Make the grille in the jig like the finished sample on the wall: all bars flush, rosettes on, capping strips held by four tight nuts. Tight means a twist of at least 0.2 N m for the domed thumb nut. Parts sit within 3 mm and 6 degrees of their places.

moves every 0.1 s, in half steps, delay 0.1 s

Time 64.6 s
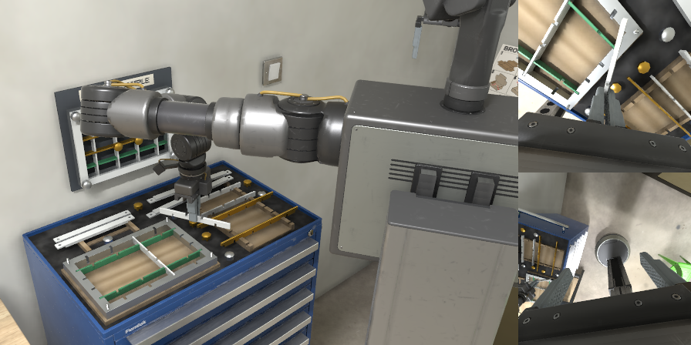C529 R608590552500600500596500473110e639527495 L461693532500600500538500593004e427600488

L459508464500540500500
L465520469500538502500
L473528475500534500500
L481532483500528500500
L486532489500524500500
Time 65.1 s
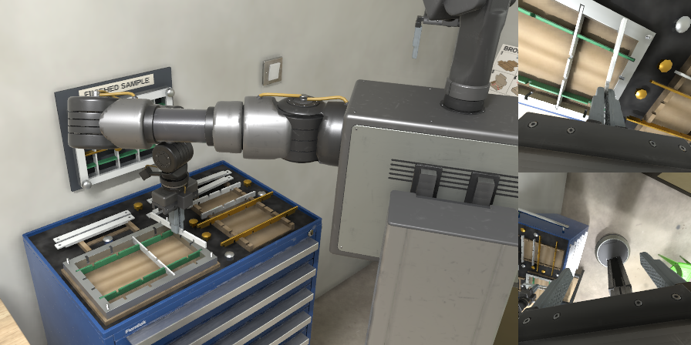C529 R608590552500600500596500473110e639526495 L452696524500600500566500575004e425600476

L494526496500516500500
L498522498500510500500
L500512498
hold
L502500500500502500500
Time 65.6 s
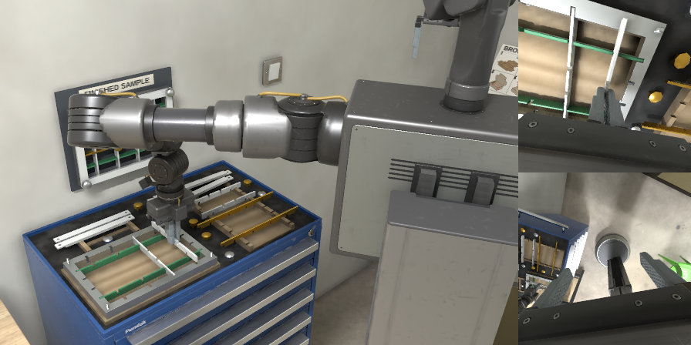C529 R608590552500600500596500473110e639526495 L450703522500600500575500566004e425600477

hold
hold
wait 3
L500500500
L500504502
L500508502
